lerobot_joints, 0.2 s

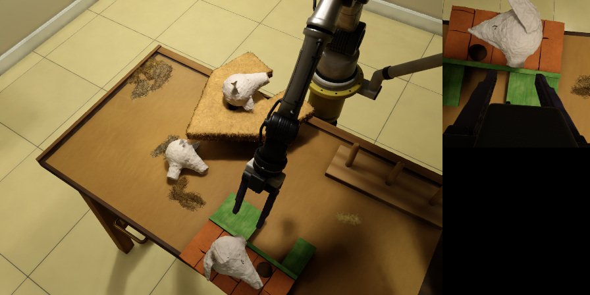R joints -5 12 38 86 -12 16 16, 532 31 133, 47 -2 -88, -2 -100 1, 53. Camera 872 216 983, -45 -33 -83, -56 83 -3
{"j1.pos": -4.7, "j2.pos": 12.4, "j3.pos": 38.3, "j4.pos": 85.8, "j5.pos": -11.6, "j6.pos": 16.1, "j7.pos": 15.9, "grip.pos": 67}

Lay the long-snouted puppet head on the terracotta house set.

{"j1.pos": -4.9, "j2.pos": 9.6, "j3.pos": 36.7, "j4.pos": 87.4, "j5.pos": -10.0, "j6.pos": 19.1, "j7.pos": 14.3, "grip.pos": 67}
